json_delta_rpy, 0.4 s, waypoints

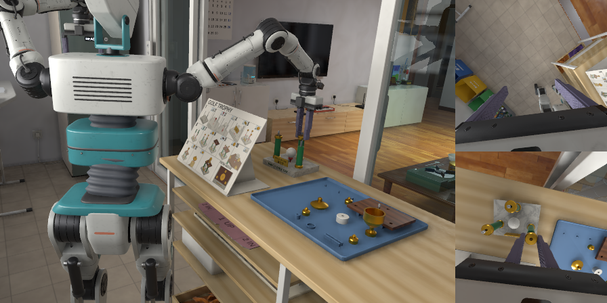R 274 -686 163, 0 0 -100, -84 -55 0, 32. L 476 223 382, 0 0 -100, 0 -100 0, 128. Base. Camera -1176 -315 567, 95 -5 -32, -4 -100 5

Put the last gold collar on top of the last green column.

{"right": {"position": {"x": -0.4, "y": 0.9, "z": -18.9}, "grip": 0.18}, "left": {"position": {"x": 0.1, "y": 0.2, "z": -0.1}}, "base": {"forward": 0.0, "left": -0.1, "turn_left": 0.0}}
